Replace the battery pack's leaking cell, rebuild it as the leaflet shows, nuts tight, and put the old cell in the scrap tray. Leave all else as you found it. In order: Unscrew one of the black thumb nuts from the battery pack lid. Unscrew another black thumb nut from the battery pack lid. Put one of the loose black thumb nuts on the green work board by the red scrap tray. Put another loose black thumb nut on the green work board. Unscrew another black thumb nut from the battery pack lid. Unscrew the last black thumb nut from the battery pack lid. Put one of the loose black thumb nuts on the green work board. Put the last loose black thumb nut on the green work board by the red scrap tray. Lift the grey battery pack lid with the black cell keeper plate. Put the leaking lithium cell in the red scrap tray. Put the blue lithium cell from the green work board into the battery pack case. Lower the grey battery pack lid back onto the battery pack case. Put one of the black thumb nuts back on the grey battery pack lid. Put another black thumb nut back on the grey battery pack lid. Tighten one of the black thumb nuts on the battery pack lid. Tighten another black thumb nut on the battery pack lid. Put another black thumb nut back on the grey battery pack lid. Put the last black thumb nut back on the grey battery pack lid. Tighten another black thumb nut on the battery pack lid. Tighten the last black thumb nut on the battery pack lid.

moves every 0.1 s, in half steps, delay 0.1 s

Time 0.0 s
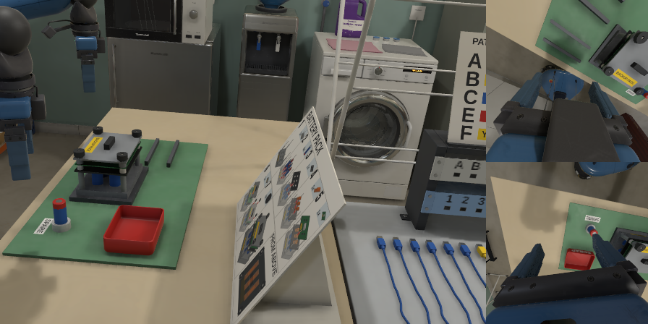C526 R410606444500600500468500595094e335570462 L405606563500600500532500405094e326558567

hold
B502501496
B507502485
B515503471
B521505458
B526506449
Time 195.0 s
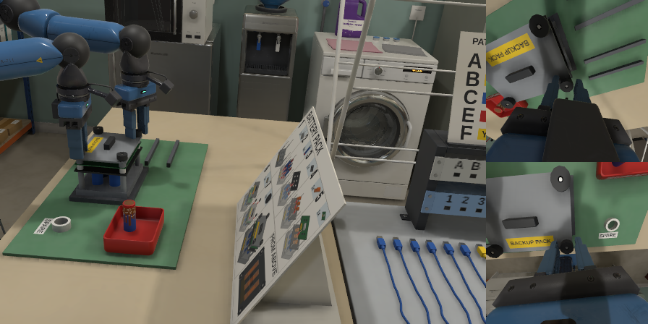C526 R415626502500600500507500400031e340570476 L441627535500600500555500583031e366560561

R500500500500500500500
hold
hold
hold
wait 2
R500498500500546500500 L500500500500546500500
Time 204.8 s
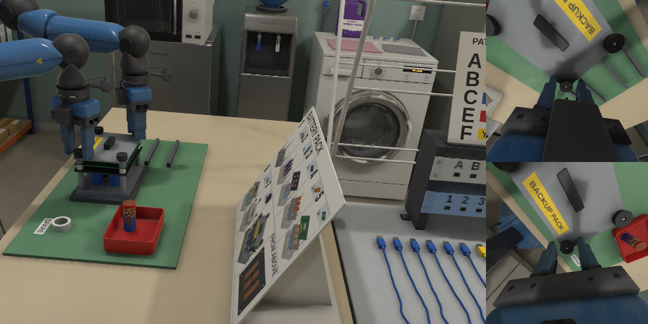C526 R415627502500600500592500460041e339570476 L441627535500600500451500587040e366560561

R499484498 L500482500
R500468500500494500500 L498466501500492500500
R501458496500468500500 L496456508500458500500
R499456485500442500500 L491456518501422502500
R502468468500430500500 L482470535501406502500
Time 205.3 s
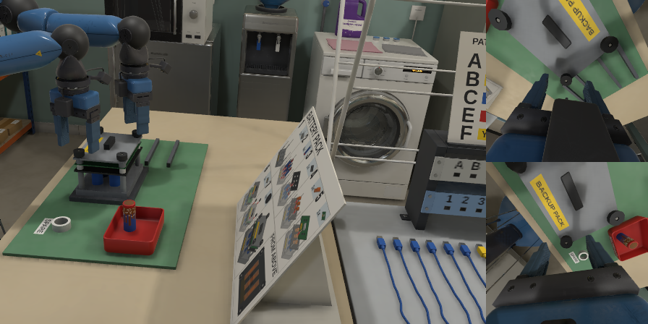C526 R416621501500600500595500470071e340570476 L441621536500600500439500580070e365561561

R503482453498428501500 L475486551500404500500
R505492444498426501500 L471494558500404500500
R506496441500426500500 L471498558500404500500
R505498439500428500500 L471498558500404500500
R505498439500428500500 L471498558501402502500
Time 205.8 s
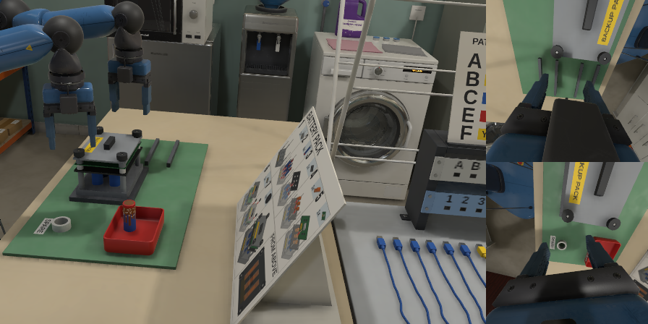C526 R417616488500600500593500537071e339570473 L434616549500600500400500501070e357566567

R506498441498426501500 L471500558501402502500
R506500441498426501500 L471500558500404500500
R505500446500428500500 L474500555500404500500
R504498454499428498500 L476498548501402502500
R503498465499426498500 L479498539501402502500
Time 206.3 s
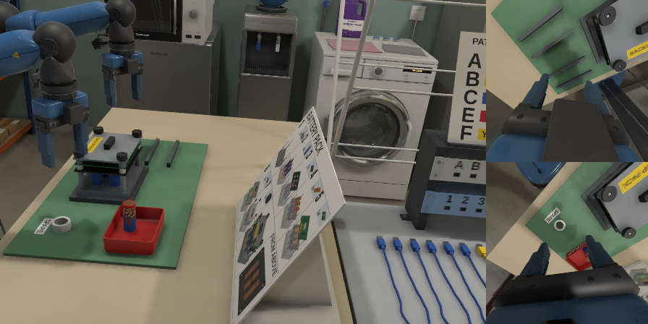C526 R418616472500600501548500588071e339571469 L427616565501600500439500421070e348569573

R502498474498432501500 L484500528500410500500
R502498480498458501500 L490500520500446500500
R502500487500486500500 L496500512500482500500
L497500505
hold
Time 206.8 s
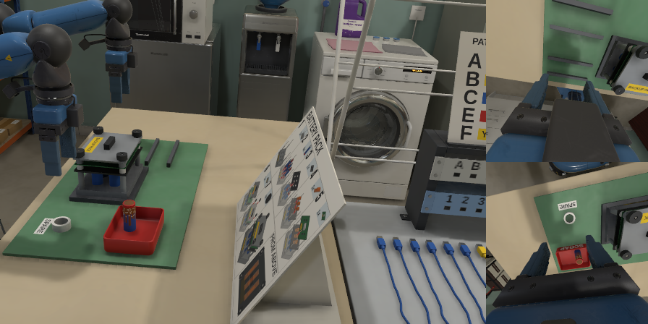C526 R419615465500600500503500600071e340570468 L423616572500600499497499400070e344571575

hold
hold
hold
hold
hold
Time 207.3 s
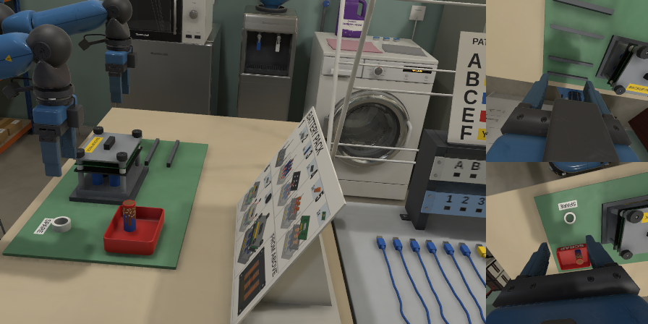C526 R419616465500600500503500600071e340570468 L423616572500600500497500400070e344571575

hold
hold
hold
